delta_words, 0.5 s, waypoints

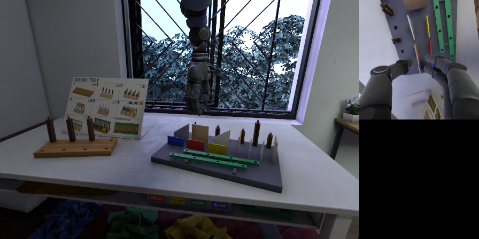R 78 188 721, 3 100 1, -60 3 -80, 27, tips 0 -26 177, 15 24 178, -15 24 178. Base. Camera 367, 0 31 95, 100 -1 0

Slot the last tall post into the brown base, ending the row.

R right 205 down 4 near 2 tipnear 3 cw 6 tipleft 2 open 1t500500500i500501500m500500500 B500500500
